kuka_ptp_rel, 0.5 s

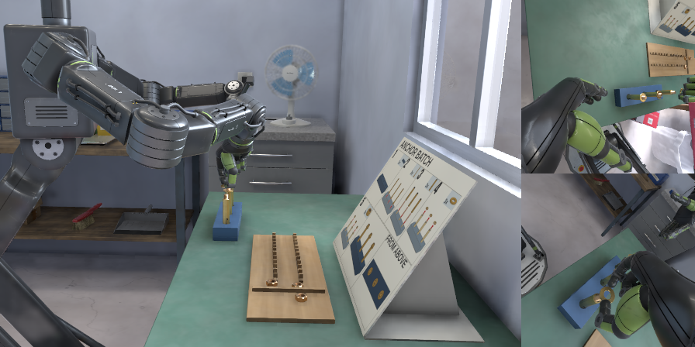R joints 56 51 -64 107 98 -68 -49, 399 -133 127, -1 2 -100, -9 100 2, 11, tips 18 28 107, 18 64 108, 6 44 64, -10 42 58, -22 41 52. L joints 55 47 -50 77 110 -85 38, 467 184 189, -65 -67 -36, -68 31 66, 96, tips 15 12 123, 21 -106 124, 4 -106 125, -13 -107 122, -28 -104 102. Torso joints 439. Base. Camera 186 -1312 441, 24 94 -23, 97 -24 2

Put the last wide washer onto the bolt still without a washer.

R: PTP_REL {A1 -0.31, A2 -0.64, A3 -0.28, A4 -0.91, A5 0.00, A6 -0.03, A7 -0.29}
R: GRIP(0.0)
L: PTP_REL {A1 0.02, A2 -0.05, A3 -0.01, A4 -0.16, A5 0.01, A6 -0.05, A7 -0.10}
